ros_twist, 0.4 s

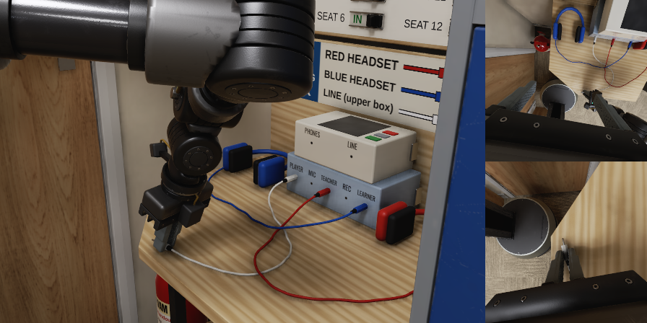R 424 -136 736, -11 37 -92, 96 28 0, 11. L 582 28 1084, 0 0 -100, 0 -100 0, 110. Camera 122 -839 1166, 51 78 -36, 84 -55 0

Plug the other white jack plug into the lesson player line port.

right_twist: {linear: {x: 0.005, y: -0.002, z: 0.032}, angular: {x: 0.00, y: 0.00, z: -0.02}}
right_gripper: {position: 0.000}
left_twist: {linear: {x: 0.000, y: 0.000, z: 0.000}, angular: {x: 0.00, y: 0.00, z: 0.00}}
left_gripper: {position: 0.110}
